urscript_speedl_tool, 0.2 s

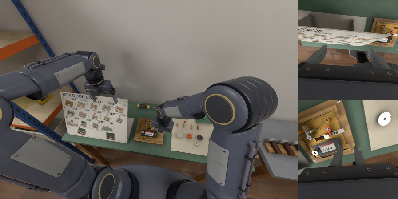R 74 638 308, -1 100 0, 93 1 -37, 29. L -233 437 391, 0 100 0, 99 0 -14, 110. Base. Camera 1589, 0 74 67, 100 0 0

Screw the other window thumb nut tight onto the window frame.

speedl(in_tool([0.037, 0.226, -0.001, -0.03, 0.00, -0.74]), a=5) # right
rq_move(188) # right
speedl(in_tool([0.000, 0.002, 0.000, 0.00, 0.00, 0.00]), a=5) # left
rq_move(0) # left
set_base([0.000, 0.000, 0.00])
